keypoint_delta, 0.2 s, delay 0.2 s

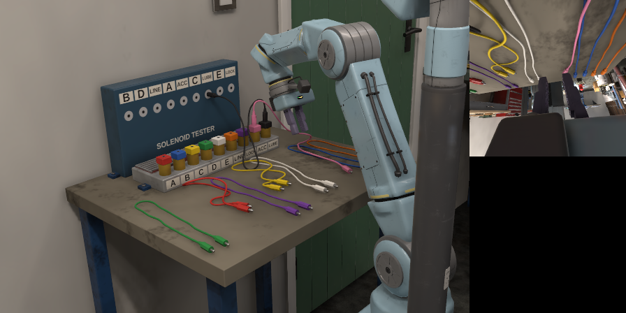R 127 414 1298, 26 90 -34, 76 3 65, 22. Camera 504, -2 34 94, 100 5 0

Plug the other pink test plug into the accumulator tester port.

R500541505544454453544453452
